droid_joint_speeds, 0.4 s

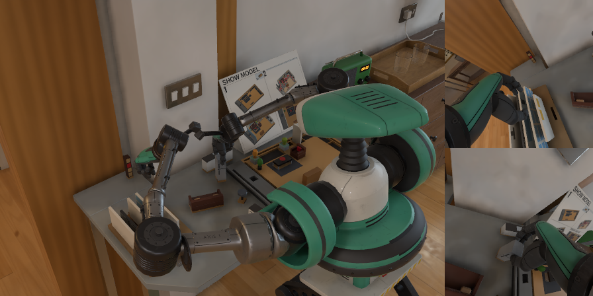R joints 116 13 -109 91 69 -83 105, 566 8 116, 0 0 -100, 91 -41 0, 29, tips 15 24 124, 24 67 126, 7 68 125, -10 40 62, -21 39 56. L joints 124 72 -102 118 71 -76 59, 525 280 203, 0 0 -100, -98 -18 1, 42, tips 15 -18 124, 24 -75 125, 6 -75 125, -10 -40 66, -21 -39 60. Torso joints 201. Base. Camera -405 777 1070, 63 -50 -59, -63 -77 -1

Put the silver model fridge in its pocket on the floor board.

[0.24, 0.73, 0.05, 0.47, 0.10, 0.14, -0.44, 0.85, 0.000, 0.000, 0.000, 0.000, 0.000, 0.000, 0.000, 0.000, 0.000, 0.000, 0.002, -0.006, -0.002, 0.000, -0.003, -0.01, 0.00, -0.01, -0.01, -0.01, 0.01, 0.00, 0.56, 0.000, 0.000, 0.000, 0.000, 0.000, 0.000, 0.000, 0.000, 0.000, 0.000, 0.000, 0.000, 0.000, 0.000, 0.000, 0.003, 0.000, 0.000, 0.000]
